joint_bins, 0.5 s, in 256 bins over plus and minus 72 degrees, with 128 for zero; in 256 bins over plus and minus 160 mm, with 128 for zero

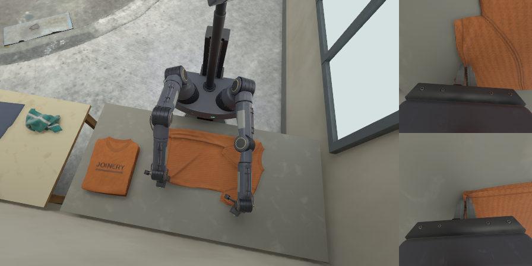R joints -8 75 -20 58 -1 50 -88, 619 -177 814, -2 0 -100, -100 -1 2, 4. L joints 10 95 29 1 -49 80 -125, 699 285 814, 0 0 -100, -89 46 0, 4. Torso joints 591. Base. Camera 776 25 2069, -38 -3 -92, -17 98 4

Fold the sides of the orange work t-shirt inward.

125 122 127 137 128 122 129 13 137 107 129 169 124 116 149 13 129 128 128 128
